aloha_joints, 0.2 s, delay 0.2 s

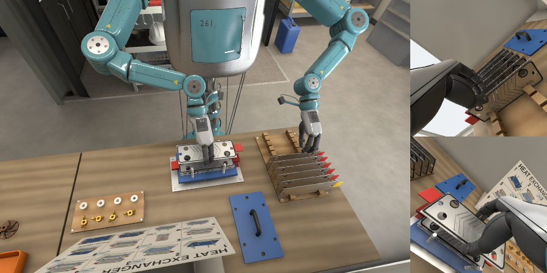R joints 67 31 -93 102 28 -70 83, 484 -99 134, 0 2 -100, 100 2 0, 71, tips 15 4 125, 24 90 126, 7 90 125. L joints 52 55 -87 104 2 -49 87, 503 264 106, 26 0 -97, -97 0 -26, 12, tips 15 -33 125, 24 -60 125, 6 -61 125. Torso joints 459. Base. Camera 885 -176 733, -61 11 -79, 16 99 2
[0.915, 0.959, -1.512, 1.819, 0.027, -0.864, 1.523, 0.13, 0.015, -0.033, 0.125, 0.024, -0.060, 0.125, 0.006, -0.061, 0.125, 1.168, 0.549, -1.624, 1.785, 0.487, -1.223, 1.452, 0.74, 0.015, 0.004, 0.125, 0.024, 0.090, 0.126, 0.007, 0.090, 0.125, 0.459, 0.000, 0.000, 0.000]

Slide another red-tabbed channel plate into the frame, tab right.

[0.896, 0.930, -1.543, 1.761, -0.014, -0.836, 1.567, 0.13, 0.015, -0.033, 0.125, 0.024, -0.061, 0.125, 0.006, -0.061, 0.125, 1.132, 0.560, -1.621, 1.758, 0.457, -1.159, 1.464, 0.58, 0.016, 0.022, 0.124, 0.023, 0.081, 0.126, 0.007, 0.082, 0.124, 0.459, 0.000, 0.000, 0.000]
